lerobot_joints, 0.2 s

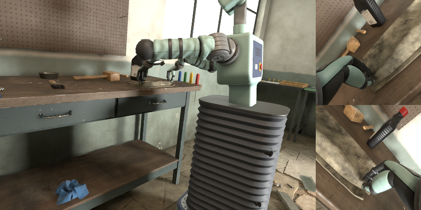R joints 65 46 -53 117 78 -121 122, 512 -120 916, 0 0 -100, 99 -17 0, 2, tips 11 33 103, 18 47 105, 3 49 105. L joints 74 57 -64 110 73 -83 87, 555 142 916, 1 1 -100, -99 17 0, 1, tips 12 -34 104, 17 -48 105, 4 -47 104. Torso joints 219. Base. Camera -262 1160 1085, 54 -81 -23, -81 -57 9
{"right_j1.pos": 65.1, "right_j2.pos": 46.2, "right_j3.pos": -53.1, "right_j4.pos": 117.2, "right_j5.pos": 78.3, "right_j6.pos": -121.2, "right_j7.pos": 122.3, "right_grip.pos": 2, "right_thumb_x.pos": 11.0, "right_thumb_y.pos": 33.5, "right_thumb_z.pos": 103.5, "right_index_x.pos": 17.8, "right_index_y.pos": 47.1, "right_index_z.pos": 105.0, "right_middle_x.pos": 3.0, "right_middle_y.pos": 48.5, "right_middle_z.pos": 104.8, "left_j1.pos": 74.2, "left_j2.pos": 57.4, "left_j3.pos": -64.3, "left_j4.pos": 109.5, "left_j5.pos": 73.0, "left_j6.pos": -83.2, "left_j7.pos": 86.9, "left_grip.pos": 1, "left_thumb_x.pos": 11.9, "left_thumb_y.pos": -33.7, "left_thumb_z.pos": 103.6, "left_index_x.pos": 16.9, "left_index_y.pos": -47.6, "left_index_z.pos": 105.2, "left_middle_x.pos": 3.7, "left_middle_y.pos": -47.1, "left_middle_z.pos": 104.1, "t1.pos": 219.4, "forward.pos": 0.0, "left.pos": 0.0, "turn_left.pos": 0.0}

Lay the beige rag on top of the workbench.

{"right_j1.pos": 64.9, "right_j2.pos": 46.2, "right_j3.pos": -53.2, "right_j4.pos": 117.5, "right_j5.pos": 78.1, "right_j6.pos": -121.2, "right_j7.pos": 122.5, "right_grip.pos": 0, "right_thumb_x.pos": 14.3, "right_thumb_y.pos": 45.4, "right_thumb_z.pos": 98.8, "right_index_x.pos": 16.8, "right_index_y.pos": 38.6, "right_index_z.pos": 101.5, "right_middle_x.pos": 3.7, "right_middle_y.pos": 45.2, "right_middle_z.pos": 103.0, "left_j1.pos": 73.9, "left_j2.pos": 57.4, "left_j3.pos": -64.3, "left_j4.pos": 109.8, "left_j5.pos": 72.8, "left_j6.pos": -83.1, "left_j7.pos": 87.0, "left_grip.pos": 0, "left_thumb_x.pos": 14.4, "left_thumb_y.pos": -45.7, "left_thumb_z.pos": 98.1, "left_index_x.pos": 16.9, "left_index_y.pos": -38.6, "left_index_z.pos": 101.2, "left_middle_x.pos": 3.8, "left_middle_y.pos": -44.9, "left_middle_z.pos": 102.6, "t1.pos": 219.4, "forward.pos": -0.1, "left.pos": -0.1, "turn_left.pos": 0.0}
